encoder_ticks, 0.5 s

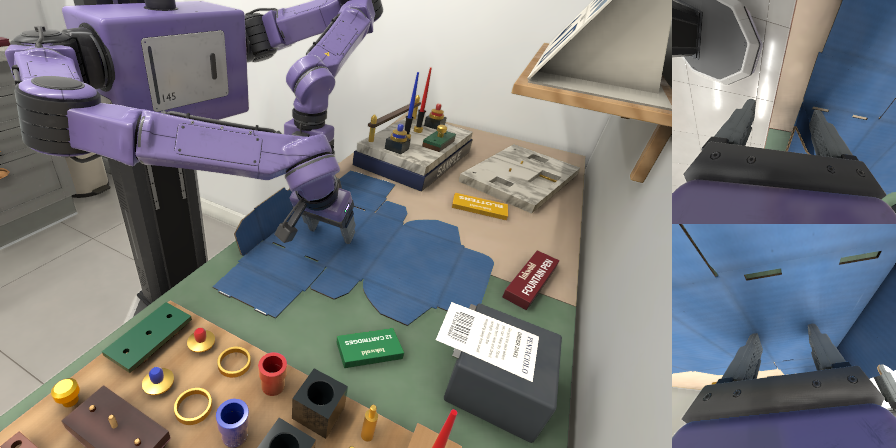R joints 91 24 80 71 -36 -79 -43, 570 -22 20, -12 49 -87, -97 -23 0, 65. L joints 117 29 62 113 -49 -82 22, 425 69 39, 1 1 -100, 97 23 1, 76. Torso joints 681. Base. Camera 951 -528 466, -49 67 -57, 77 63 8
3086,2326,2957,2854,1638,1152,1558,65,3383,2382,2755,3329,1489,1112,2293,76,681,0,0,2048

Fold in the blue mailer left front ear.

3073,2320,2954,2845,1630,1164,1551,66,3356,2367,2770,3277,1502,1093,2266,17,682,0,0,2048
